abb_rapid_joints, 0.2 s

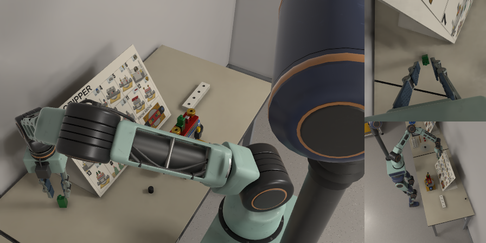R joints -40 58 -44 91 49 51 37, 565 103 77, 0 0 -100, -86 -51 0, 35. Torso joints 437. Base. Camera -64 504 1054, 34 -61 -72, -87 -50 1
MoveAbsJ [-40.2,58.5,-43.7,91.1,48.9,51.2,37.0], vmax, fine, tool0;
g_MoveTo 35.0;
Set_torso [436.8];
Set_base [0.0,0.0,0.0];

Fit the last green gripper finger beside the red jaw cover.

MoveAbsJ [-39.3,60.3,-42.2,90.8,50.0,49.3,36.4], vmax, fine, tool0;
Set_base [-0.1,-0.2,0.0];
